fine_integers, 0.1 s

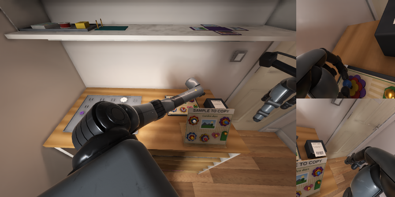R 505 13 390, 0 0 -100, 100 0 0, 96, tips 17 -13 122, 29 106 123, 6 107 125, -18 107 121. L 757 339 36, -1 -1 -100, -96 -26 1, 3, tips 16 -32 108, 25 -58 109, 6 -45 64, -14 -42 57. Base. Head 54 44. Camera 98 66 624, 42 58 -70, 81 -59 0
50509,1279,38971,22211,22215,-6,9600,1683,-1271,12193,2906,10596,12349,560,10700,12461,-1797,10679,12108,75731,33918,3571,24882,-19019,-56,307,1628,-3178,10760,2491,-5780,10930,560,-4491,6383,-1351,-4238,5666,0,0,0,9405,7755

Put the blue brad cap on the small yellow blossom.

50503,1270,38973,22212,22209,-8,9600,1682,-1267,12195,2905,10594,12350,560,10697,12462,-1797,10676,12109,75670,33981,3346,24883,-19015,-43,49,1753,-3662,10605,2394,-5303,10695,560,-4493,6375,-1341,-4243,5658,3,10,-3,9402,7755
